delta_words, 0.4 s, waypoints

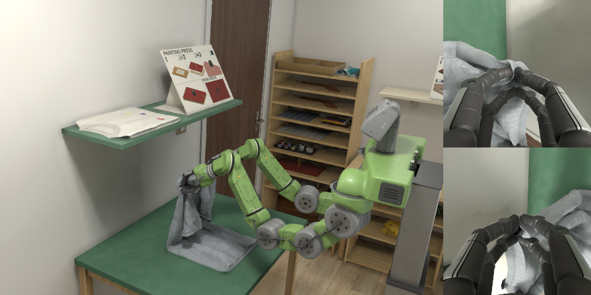R -8 738 1822, -71 57 41, 50 82 -28, 0, tips 18 -4 147, 18 12 146, -18 8 148, -18 -7 147. L -115 738 1635, -71 57 41, -50 -82 29, 0, tips 18 1 147, 18 -15 146, -18 -5 147, -18 4 147. Base. Camera 1854, 2 33 94, 100 -5 0

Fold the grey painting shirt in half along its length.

R right 40 down 41 near 25 tipnear 2 tipright 3t500532477i500456469m500454465r500544465 L right 39 down 39 near 25 tipnear 2 tipright 3 open 1t500469477i500544471m500542466r500457465 B500500500
